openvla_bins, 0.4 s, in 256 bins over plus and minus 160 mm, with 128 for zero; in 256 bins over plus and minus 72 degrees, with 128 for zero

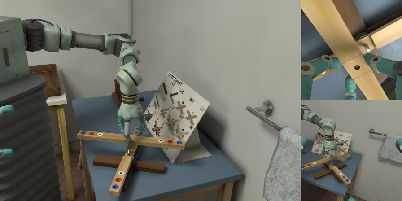R -330 43 633, 79 -17 59, 53 67 -51, 142, tips 0 -82 147, 71 41 147, -71 41 147. L -77 138 1096, -1 91 41, -17 40 -90, 36, tips 0 31 147, 19 -13 145, -19 -13 145. Base. Camera 1477, 2 -91 -42

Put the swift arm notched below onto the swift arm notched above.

128 128 128 128 128 128 255 128 128 128 128 128 128 128 128 128 126 139 122 125 127 128 37 128 127 128 129 128 128 127 128 128 128 128 128
